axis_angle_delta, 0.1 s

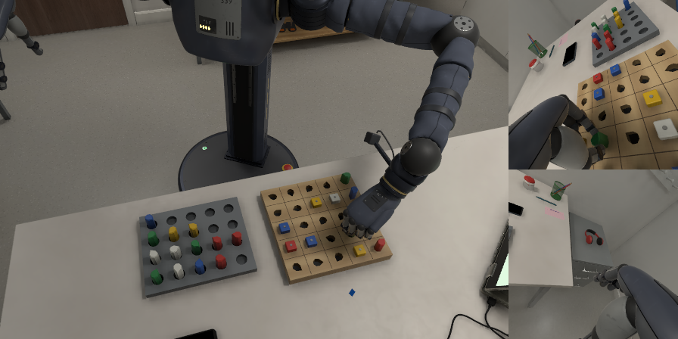R 475 -294 1062, 0 0 -100, 100 0 0, 96, tips 15 -12 123, 21 106 124, 4 106 125, -13 107 122, -28 104 102. L 473 440 792, 0 0 -100, -78 63 0, 5, tips 15 -31 124, 16 -58 125, 7 -45 62, -10 -43 56, -22 -42 51. Camera 944 346 1526, -60 -18 -78, -30 96 1

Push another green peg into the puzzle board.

right position: 0.0 0.0 0.0
left position: 0.0 0.0 0.0; rotation: 0.64 0.59 -0.48 0.1; gripper: 0.0; thumb: 0.1 -0.7 -0.2; index: 0.1 0.7 -0.2; middle: 0.0 0.0 0.0; ring: 0.0 0.0 0.0; little: 0.1 0.0 0.0
